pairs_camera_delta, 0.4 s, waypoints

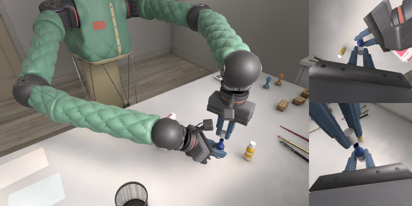R 208 151 615, 84 32 45, 21 57 -80, 24. L 207 89 575, 2 81 58, -78 -35 52, 17. Camera 562, -3 -81 -58

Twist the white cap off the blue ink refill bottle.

R: position x=+2 y=+25 z=+30 grip=-12 | L: position x=+4 y=-29 z=+37 rotation rx=+0.1 ry=+0.0 rz=+0.1 grip=-17
